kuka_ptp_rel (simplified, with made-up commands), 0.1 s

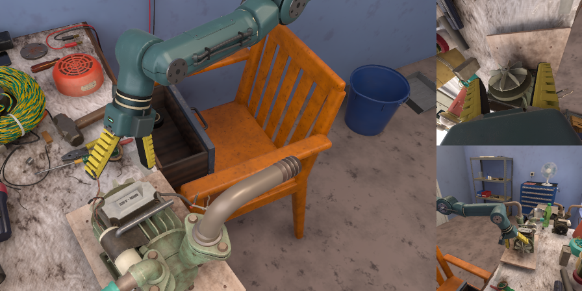R joints -19 62 10 23 9 -68 -87, 666 194 152, 38 27 -89, -88 -18 -43, 92. Torso joints 590. Camera 741 720 801, -31 -58 -75, -89 45 3

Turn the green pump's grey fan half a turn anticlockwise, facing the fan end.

PTP_REL {A1 -0.39, A2 -1.58, A3 0.92, A4 0.69, A5 -0.19, A6 0.01, A7 0.43}
